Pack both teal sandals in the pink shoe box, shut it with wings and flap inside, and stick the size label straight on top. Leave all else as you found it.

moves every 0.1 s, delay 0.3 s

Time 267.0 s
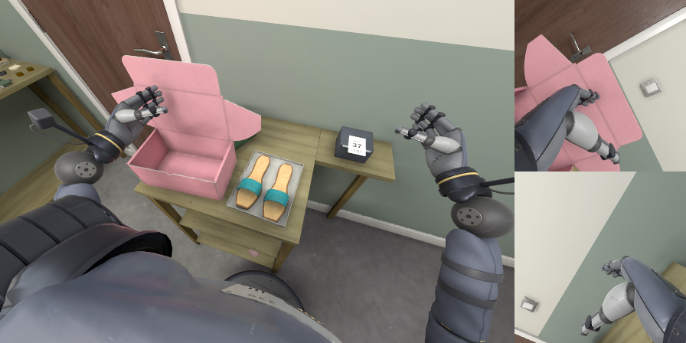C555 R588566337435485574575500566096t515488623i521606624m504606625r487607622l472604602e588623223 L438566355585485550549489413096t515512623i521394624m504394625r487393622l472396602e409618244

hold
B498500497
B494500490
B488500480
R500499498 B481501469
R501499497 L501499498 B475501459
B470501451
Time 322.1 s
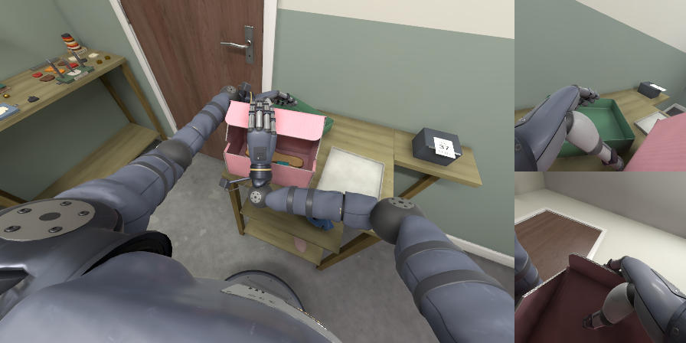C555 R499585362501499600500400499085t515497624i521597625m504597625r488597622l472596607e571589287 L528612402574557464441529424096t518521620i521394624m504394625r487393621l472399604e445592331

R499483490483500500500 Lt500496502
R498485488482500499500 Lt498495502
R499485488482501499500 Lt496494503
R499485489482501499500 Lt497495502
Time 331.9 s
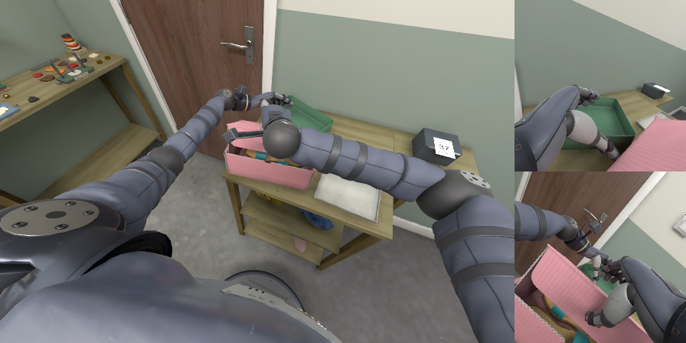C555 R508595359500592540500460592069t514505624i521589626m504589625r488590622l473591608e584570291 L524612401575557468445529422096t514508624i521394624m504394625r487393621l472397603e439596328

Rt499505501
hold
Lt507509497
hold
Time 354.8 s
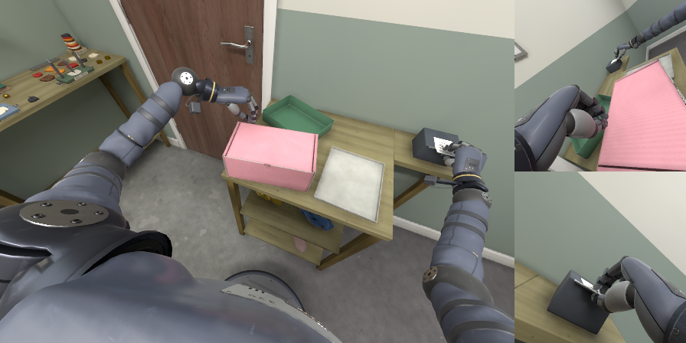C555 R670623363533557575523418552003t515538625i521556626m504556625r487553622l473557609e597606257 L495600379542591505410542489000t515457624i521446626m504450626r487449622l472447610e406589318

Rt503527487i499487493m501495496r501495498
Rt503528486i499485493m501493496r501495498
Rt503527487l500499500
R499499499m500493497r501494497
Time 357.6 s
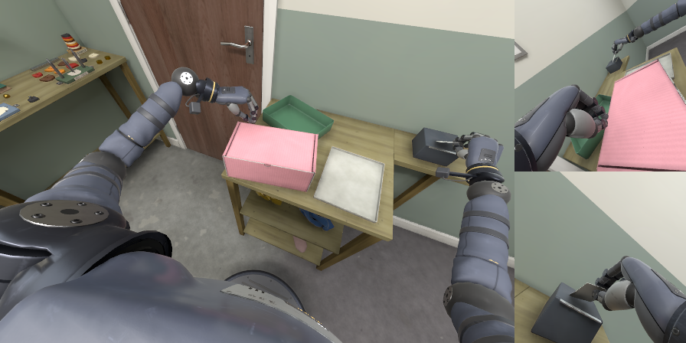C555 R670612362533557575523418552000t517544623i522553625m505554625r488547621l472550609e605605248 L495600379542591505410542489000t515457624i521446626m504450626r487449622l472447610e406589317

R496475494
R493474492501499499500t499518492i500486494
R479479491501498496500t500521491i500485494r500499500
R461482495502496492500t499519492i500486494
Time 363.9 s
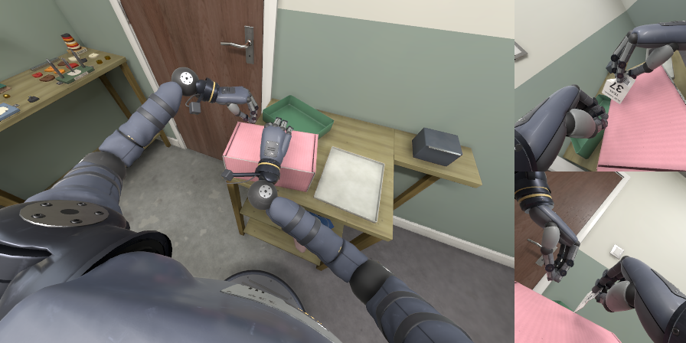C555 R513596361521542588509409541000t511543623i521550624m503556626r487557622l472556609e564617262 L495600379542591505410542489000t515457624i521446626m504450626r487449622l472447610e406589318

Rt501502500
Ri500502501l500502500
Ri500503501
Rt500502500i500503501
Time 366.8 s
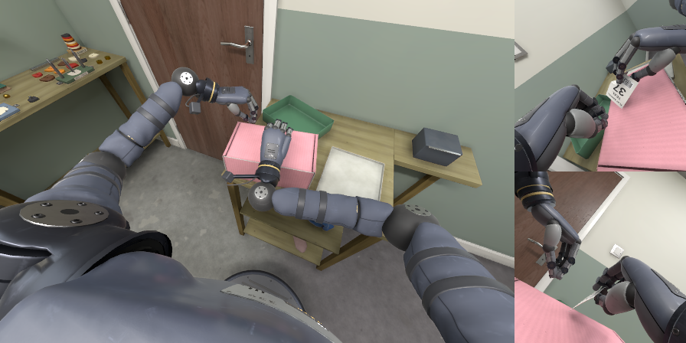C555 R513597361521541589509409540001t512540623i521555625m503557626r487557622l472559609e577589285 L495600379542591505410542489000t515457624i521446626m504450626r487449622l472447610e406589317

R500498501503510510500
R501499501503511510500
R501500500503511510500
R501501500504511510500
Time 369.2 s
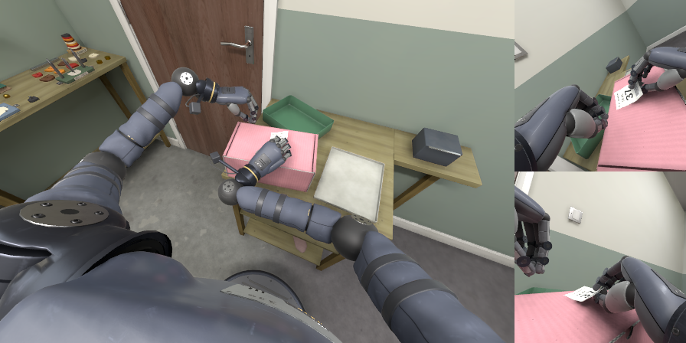C555 R516608358542544580560421512001t512540624i521555625m503557626r487557622l472559609e553600281 L495600379542591505410542489000t515457624i521446626m504450626r487449622l472447610e406589317

R505500499500501500500t500501499 L505500500500501500500 B500500513
R507499498500502500500 L507500500 B500500515
R509500498500502501500 L511500499500502500500 B500500516
R512500498500503501500 L515500499500503500500 B500500518
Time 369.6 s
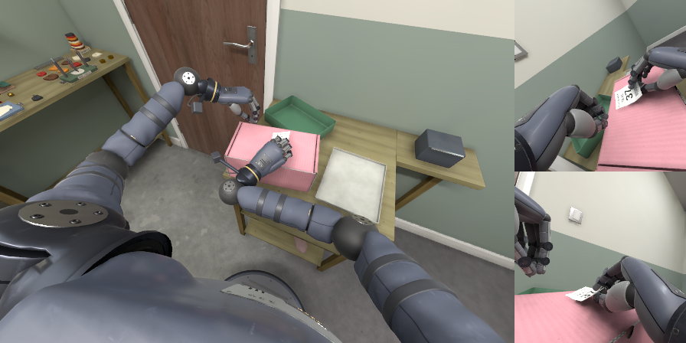C555 R517608358542544579560421512001t512540624i521555625m503557626r487557622l472559609e553600282 L497600379542591504410542490000t515457624i521446626m504450626r487449622l472447610e408590318

R515500498500503500500 L517500499500503500500 B500500520
R516500497500503500500e508508493 L518500499500503500500 B500500521
R516500496500504500500t499499500e507510491 L520499499500504500500 B500500522
R518500495500504500500e508510491 L522499499500504500500 B500500523
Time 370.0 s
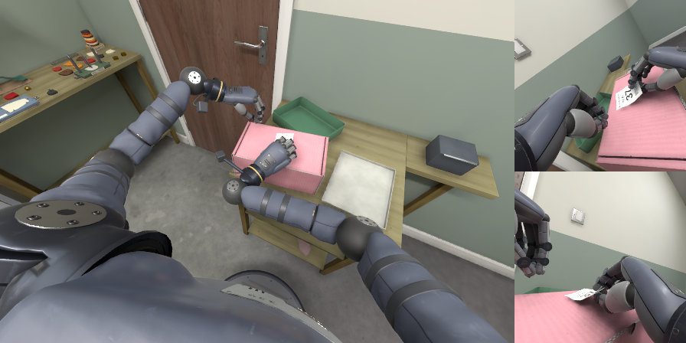C555 R521608357544544578561421510000t512541623i521555625m503557626r487557622l472559609e555601281 L501600379542591503410542493000t515457624i521446626m504450626r487449622l472447610e411590320

R519500496501504500500e509508491 L522500498500504500500 B500500524
R519500495500504499500e509508491 L523500497500504500500 B500500523
R519500494500505499500e508508491 L524500497501504500500 B500500523
R520500494500505500500e509508491 L524500497501504500500 B500500522
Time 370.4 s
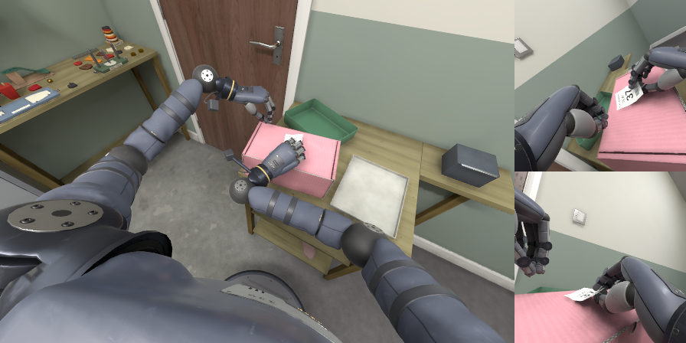C555 R528608356548544575562422507001t512540623i521555625m503557626r487557622l472559609e559604278 L509600378542591501409542498000t515457624i521446626m504450626r487449622l472447610e419591324

R520499494501504500500e509507492 L523499496500505500500 B500500521
R519500494500504500500t500501500e509506492 L522499496500505500500 B500500520
R518500494500504500500e508505493 L522500496500504500500 B500500518
R517500494500504500500e507505493 L520500496500503500500 B500500516
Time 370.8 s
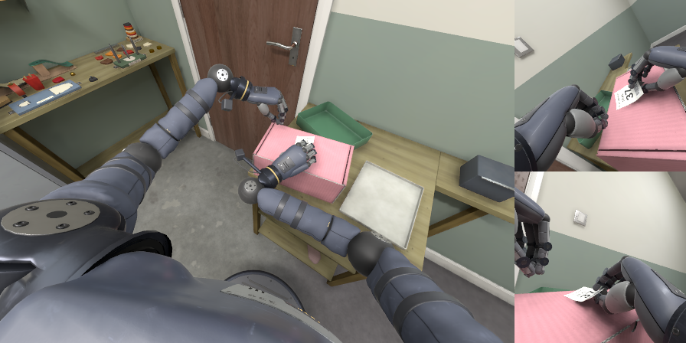C555 R537608353553544572562421502001t512540623i521555625m503557626r487557622l472559609e563607274 L519600377542591499409542504000t515457624i521446626m504450626r487449622l472447610e427591327

R515500494500504500500e506504493 L519500496500503500500 B500500514
R513500494500503500500e506503495 L517499496500503500500 B500500512
R512500495500503500500t501500500e506503496 L514500496500503500500 B500500509
R510500496500503500500 L512500497500502500500 B500500506
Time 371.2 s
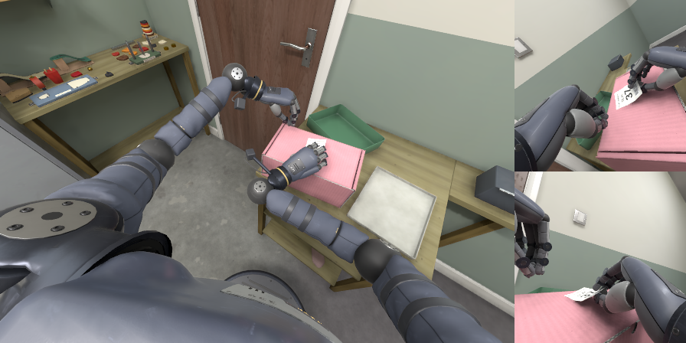C555 R546608350558544569562421498000t512541623i521555625m503557626r487557622l472559609e567610270 L530600375542591495410542510000t515457624i521446626m504450626r487449622l472447610e436591330

R508500496 L510499498500502500500
R507500497500501500500 L508500498
R505500498500501500500 L506500498500501500500
R503500498500501500500t499500500 L505500498
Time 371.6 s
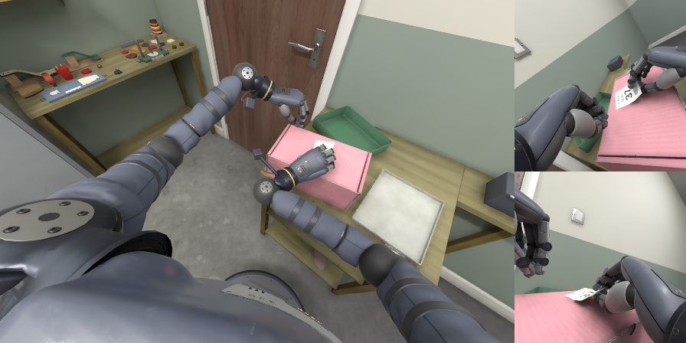C555 R550607349561544566562421496000t513541623i521555625m503557626r487557622l472559609e569611269 L535600374542591494410542513000t515457624i521446626m504450626r487449622l472447610e440590331

L502500499
hold
hold
R500494502
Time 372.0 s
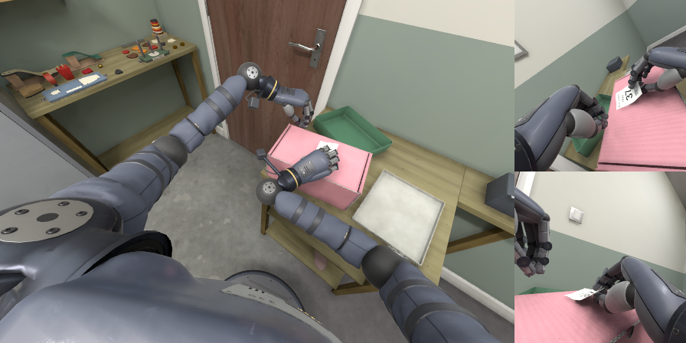C555 R552608347562544565561421495000t513541623i521555625m503557626r487557622l472559609e570611268 L538600373542591493410542514000t515457624i521446626m504450626r487449622l472447610e442590332

R500489504e497500501
R499486505e493503499
R499486504500501500500e490504498
R498490504500503500500e490499504
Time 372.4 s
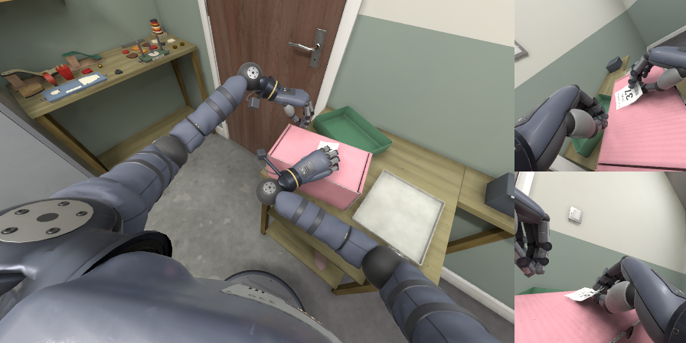C555 R553607348562544565561421495001t512540623i521555625m503557626r487557622l472559609e571611268 L538600373542591493410542514000t515457624i521446626m504450626r487449622l472447610e442590332

R497495503500505500500e489495509
R495499502501507500500e485496507
R495501501500507500500e482500503
R497507498500504500500e487504498
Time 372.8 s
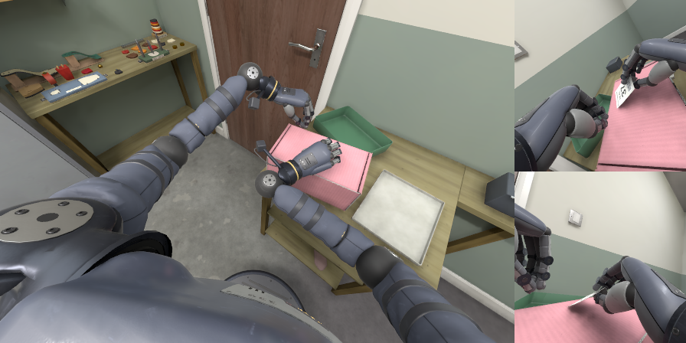C555 R552601350563544564561421494001t512540623i521555625m503557626r487557622l472559609e567611269 L538600373542591493410542514000t515457624i521446626m504450626r487449622l472447610e442590332

R499512496
R500514494
R500514495
R500508497500501500500
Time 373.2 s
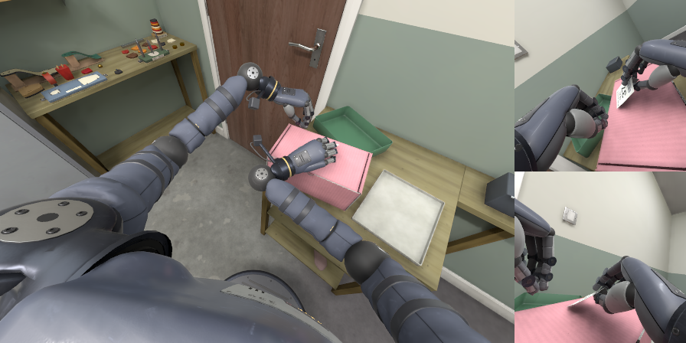C555 R551603349568544558561421488001t512540623i521555625m503557626r487557622l472559609e561612269 L538600373542591493410542514000t515457624i521446626m504450626r487449622l472447610e443590332

hold
hold
R500500500
L502500499500501500500
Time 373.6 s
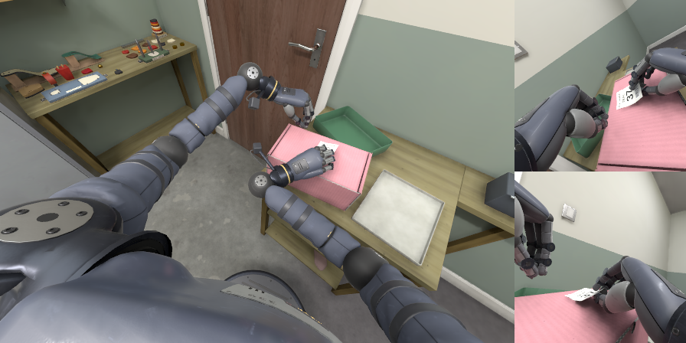C555 R550607348568544558561421488001t512540623i521555625m503557626r487557622l472559609e560613268 L538600373542591493410542514000t515457624i521446626m504450626r487449622l472447610e442590332

L511502494500505500500
L521505487500510501500
L531508482500514501500
L536509479501517501500
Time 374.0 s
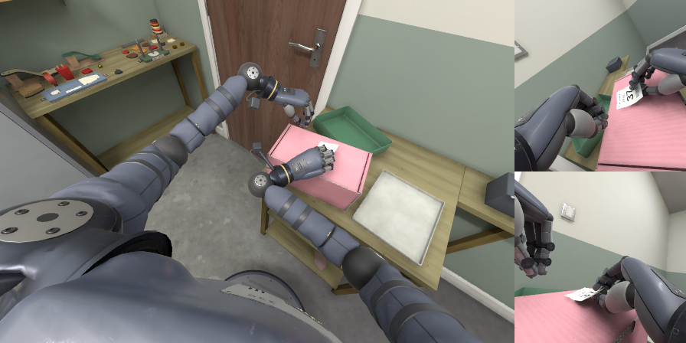C555 R550607348569544558561421488001t512540623i521555625m503557626r487557622l472559609e560613268 L539600373542591493411542516000t515457624i521446626m504450626r487449622l472447610e444590332

L535511479501517501500
L530512481500515500500
L518514486500509500500
L507515492500504500500
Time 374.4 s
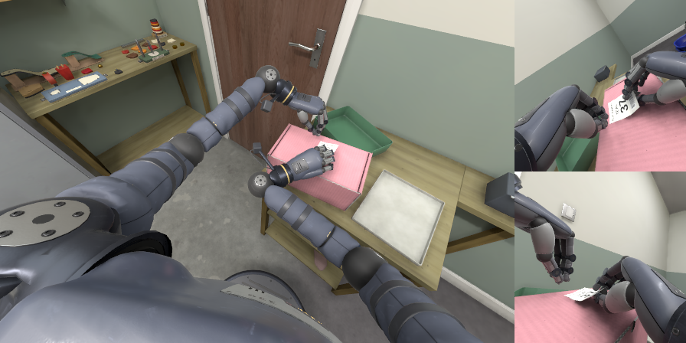C555 R550607348569544558561421488001t512540623i521555625m503557626r487557622l472559609e560613268 L552604364538591484416541535000t515457624i521446626m504450626r487449622l472447610e460587333

L501515496
L500513497
L500510498t501493498i499505498m501502499
Lt501489496i499509497m501504498
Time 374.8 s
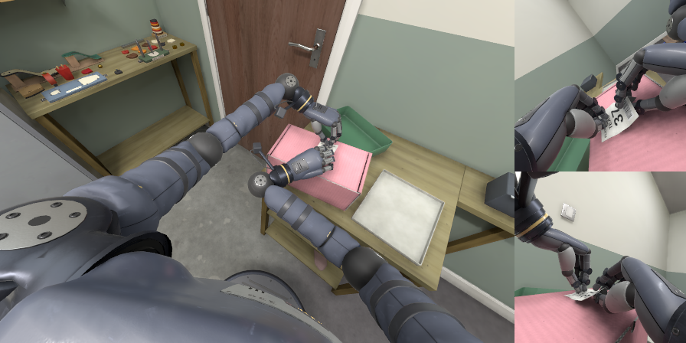C555 R550607348569544558561421488001t512540623i521555625m503557626r487557622l472559609e560613268 L558610359536591480421541545000t515456624i521446626m504450626r487449622l472447610e466588331

Rt501502500 L501508499500500501500i499509496
hold
L500507500m500504498
L500501501
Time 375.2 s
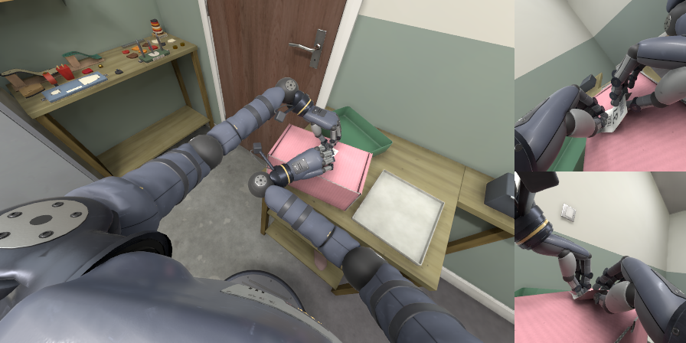C555 R551607348569544558561421488001t512540623i521555625m503557626r487557622l472559609e560613268 L559611359536591480421541545000t515453623i521445626m504449626r487449622l472447610e466589331

Rt501501499 L500493502
L501486504
L500483505
L500489503
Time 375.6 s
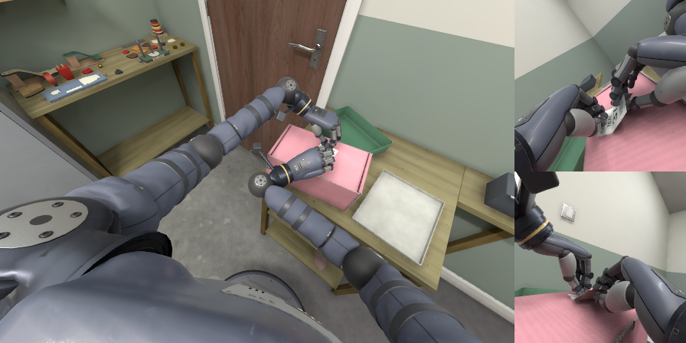C555 R550607348569544558561421488000t512541624i521555625m503557626r487557622l472559609e560613268 L559611359536591480421541545000t515452623i522445626m504450625r487449622l472447610e466588331

Rt499500500
hold
Rt499499500 L500499500
Lt501494498i499507498m500503499
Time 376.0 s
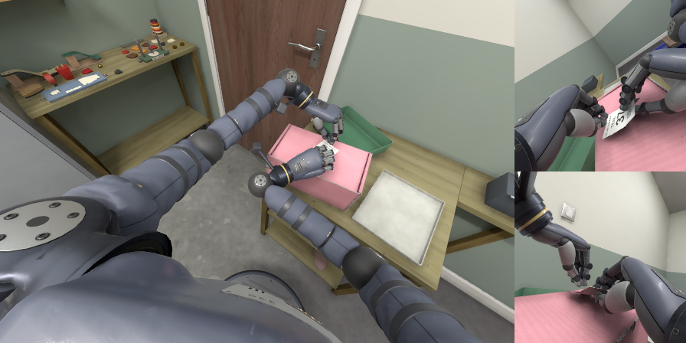C555 R550607348569544558561421488000t513541623i521555625m503557626r487557622l472559609e560613268 L559605361535591480420541545000t515453623i522445625m504450625r487449622l472447610e467586333

Lt500501500i499503500m500501500
Li500503499
Li500503499
hold
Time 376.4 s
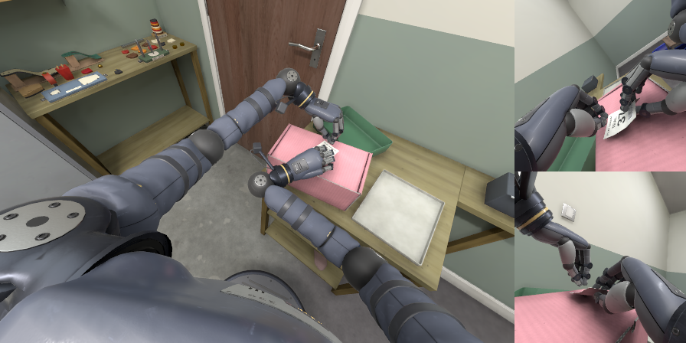C555 R550607348569544558561421488001t512540623i521555625m503557626r487557622l472559609e560613268 L559605360535591480420541545000t515453623i522445626m504450625r487449622l472447610e467585333

hold
R501497500 L493492505500499500500
R501493501 L485486512500497500500
R501490502499498499500t500500501 L478486516500493499500e477498505
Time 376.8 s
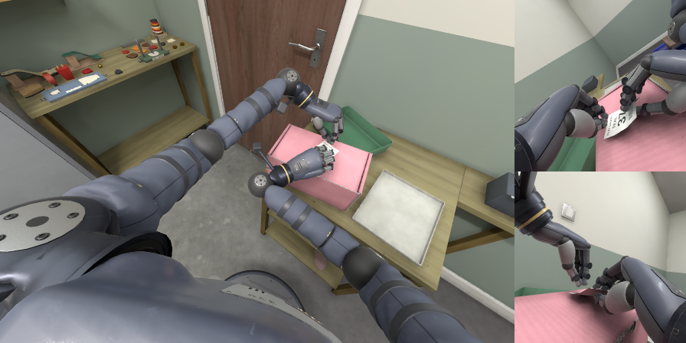C555 R550607348569544558561421488001t512540623i521555625m503557626r487557622l472559609e560613268 L559605360535591480420541545000t515455624i522445626m504450626r487449622l472447610e467585333

R501490502498496497500e512496504 L475491516499489499500
R501491500497494496500e516496502 L477495513499489499500
R501492499496492495500t500501500e517499497 L484497509500492499500
R501494499496491494500e514504491 L492498505
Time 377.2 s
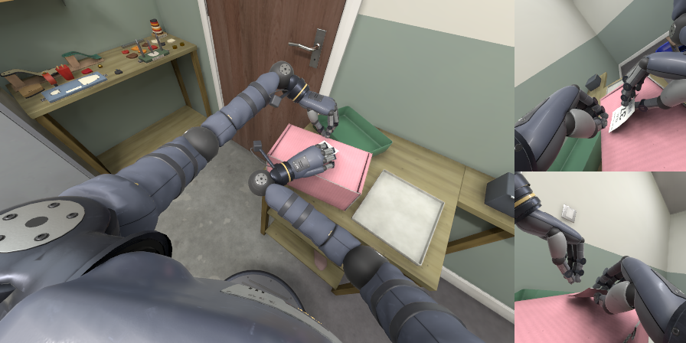C555 R551605348568544558560421489001t512540623i521555625m503557626r487557622l472559609e561613268 L553601365537591482418541541000t515455624i522445626m504450626r487449622l472447610e462584334

R501495499496491494500e511507488 L498500501500499500500
R501495499495491494500t500501499e511508486 Lt501498499i499503499
R502495500495490493500e516505488
R502496501495489493500t500500499
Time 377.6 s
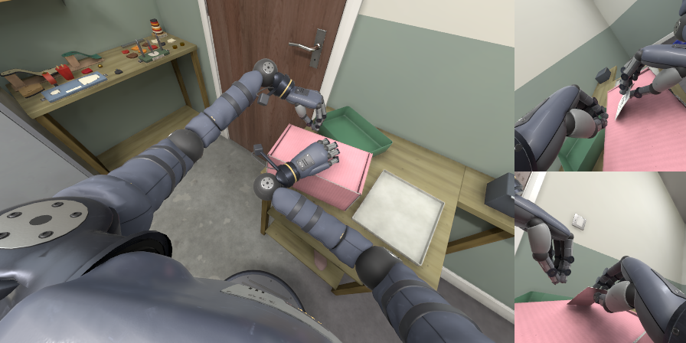C555 R551602349565543563555417500001t512540624i521555625m503557626r487557622l472559609e568612267 L546599369540591486415542531000t515455624i522445626m504450626r487449622l472447610e453587334

R502497501495488493500
R502498501495488492500
R502498500494488492500
R502498501494488492500
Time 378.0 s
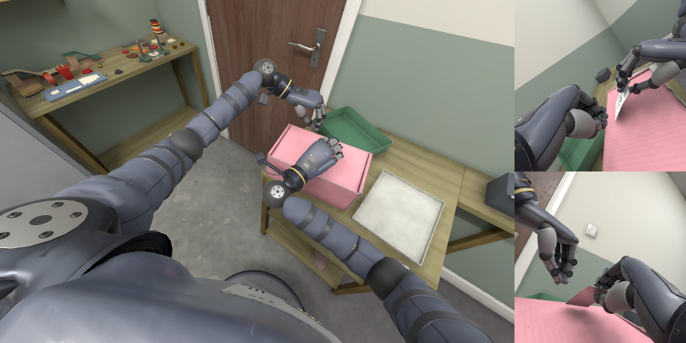C555 R551599349558542570544412516000t512541623i521555625m503557626r487557622l472559609e577614261 L546599369540591486415542530000t515456623i521446626m504450626r487449622l472447610e453587334

R502498501495488493500 Lt500498499
R502498501495490494500t500500501
R502498501496492495500
hold
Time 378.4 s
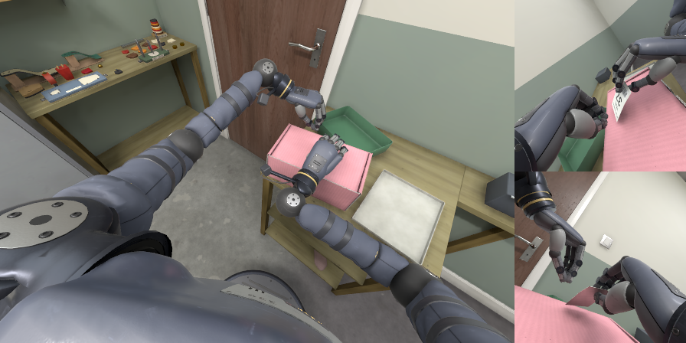C555 R552599349551541575531409529000t512541623i521555625m503557626r487557622l472559609e585612259 L546599369540591486415542530000t515456623i521446626m504450626r487449622l472447610e453587334

Lt500498500
R500500500500500500500
hold
R500500499
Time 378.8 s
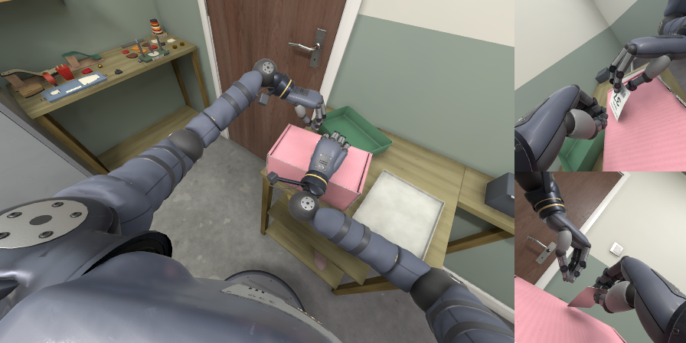C555 R552598350545542579521409537001t512540624i521555625m503557626r487557622l472559609e592610257 L546599369540591486415542530000t515456623i521446626m504450626r487449622l472447610e453587334

R500503499502502502500
R499507498505504504500t500500499e492504501
R498509498506505506500
R498510498506505506500 L501500499
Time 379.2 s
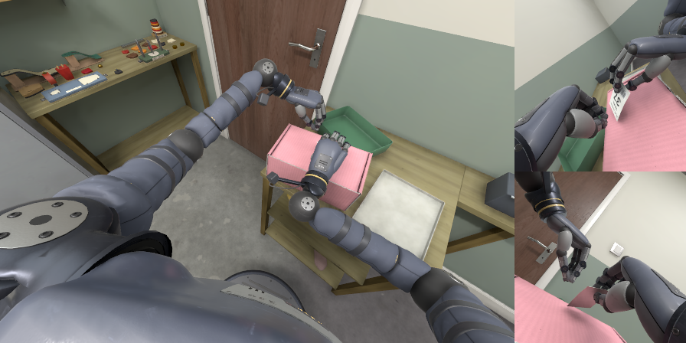C555 R552598350545542579522409536000t512541624i521555625m503557626r487557622l472559609e591611257 L546599369540591486415542530000t515456624i521446626m504450626r487449622l472447610e453587334

R498511498505504504500 L510504492500499500500
R498512497503503502500 L520510485500498500500
R499513496 L524515480500498500500
R499511496 L522518481500498500500
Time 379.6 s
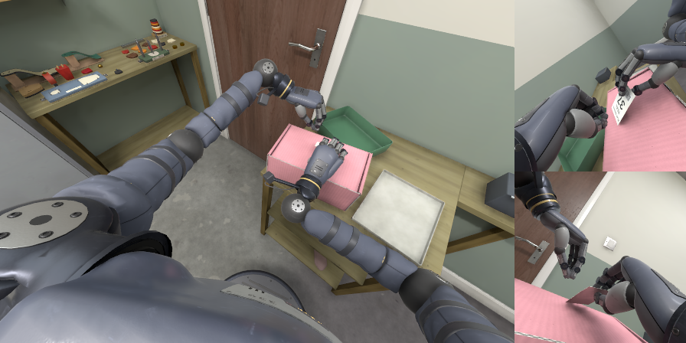C555 R552603349548539579531409526001t512540623i521555625m503557626r487557622l472559609e586613256 L548600368540591486414542530000t515456624i521446626m504450626r487449622l472447610e454587333

R499506498 L515518486
L506517492
L501515496
R500500500500500501500t501500501 L500513497
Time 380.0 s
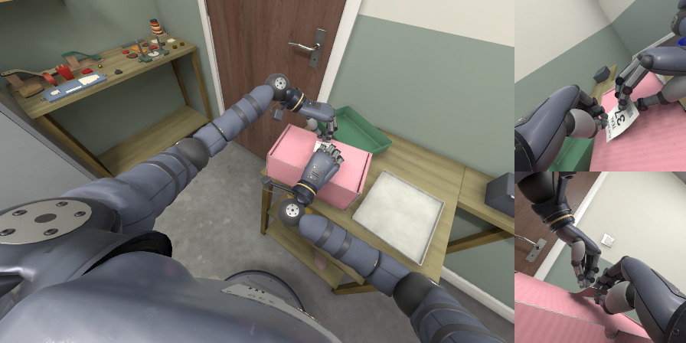C555 R551607348548538579532409525001t512540623i521555625m503557626r487557622l472559609e585615255 L556606361540591487414542528000t515456624i521446626m504450626r487449622l472447610e456591331

L500508498t500497499i500504499m501501499
Lt501493497i500507498m501503498
L501507499t502491496i499509497m501504498
hold
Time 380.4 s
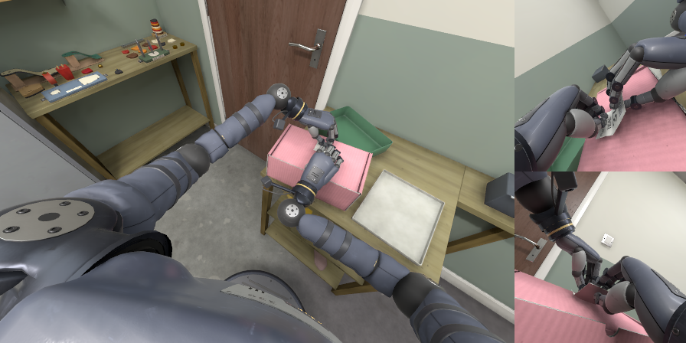C555 R551607348548539579533409525001t512540623i521555625m503557626r487557622l472559609e585615255 L557611360541590487414543528000t514453623i521445626m504449626r487449622l472447610e457594329

Lt502491496i499509496m500504498
hold
hold
hold
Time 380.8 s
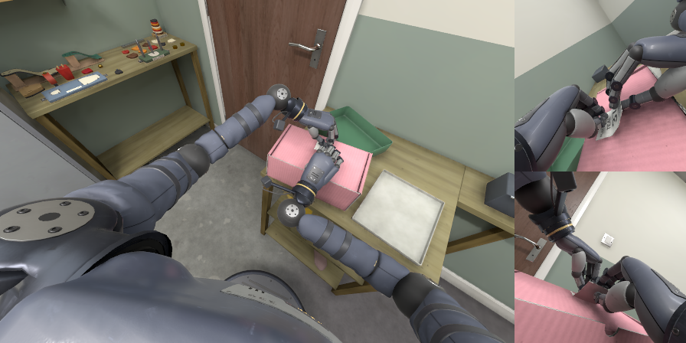C555 R551607348548539579533409525000t512541624i521555625m503557626r487557622l472559609e585615255 L557611360541590488414543528000t515453622i521445626m504450625r487449622l472447610e457595329

hold
R501499501t500492500i500506500m500506500r500506500l500505500
R501498501t502489500m500506499
R500497501t502487500m501504499
